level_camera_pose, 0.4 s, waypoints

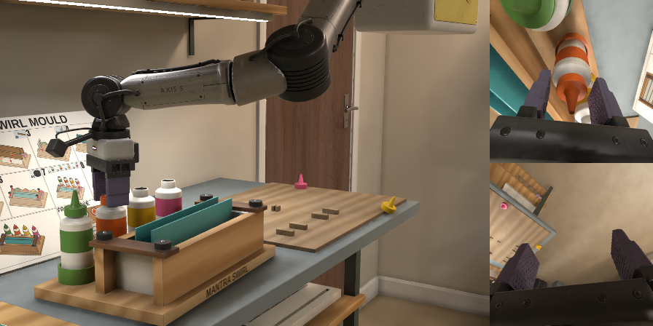R 505 -148 2070, 0 100 0, 92 0 39, 94. L -233 242 1113, 0 100 -1, -54 0 84, 50. Base. Camera 388, 0 16 99, 100 0 0
R626463768500600500592500539094 L442560528500600499446500584050 B500500500

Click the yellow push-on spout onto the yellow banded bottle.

R626463768499600500592500539094 L442551529500600500445500584050
